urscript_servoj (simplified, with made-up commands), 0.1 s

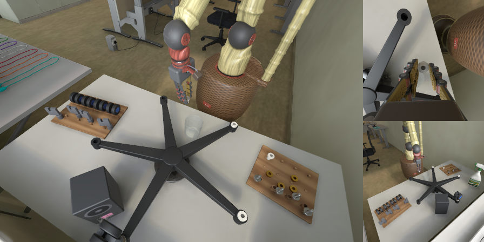R joints 0 -1 31 108 4 54 87, 433 18 186, -20 6 -98, -98 0 20, 25. Torso joints 184. Base. Camera 851 361 679, -48 -41 -78, -70 71 6
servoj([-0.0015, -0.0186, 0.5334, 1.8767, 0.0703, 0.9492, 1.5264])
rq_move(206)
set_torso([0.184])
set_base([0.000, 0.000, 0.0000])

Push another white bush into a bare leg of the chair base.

servoj([0.1254, 0.0478, 0.5197, 1.8086, 0.0243, 0.9868, 1.5392])
rq_move(255)
